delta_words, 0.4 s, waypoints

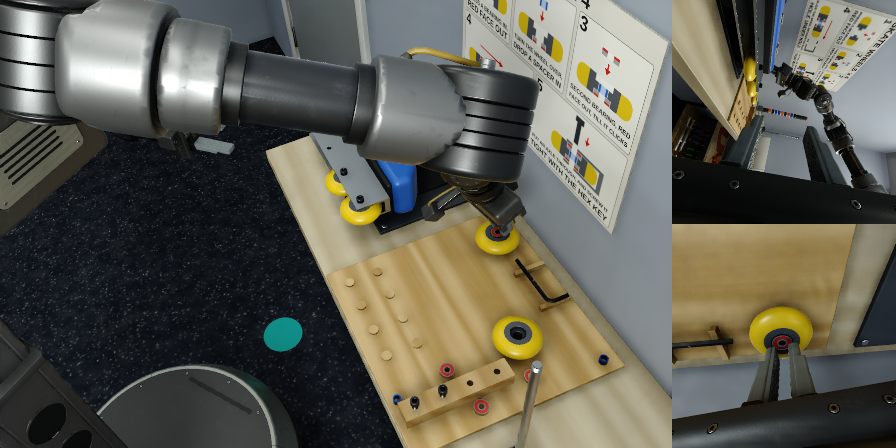R 167 814 696, 30 94 18, -52 0 86, 12. L -297 723 875, 92 0 -40, 0 -100 -1, 46. Camera 1605, -10 74 66, 99 13 0

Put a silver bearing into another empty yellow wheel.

R down 7 L right 1 tipaway 0
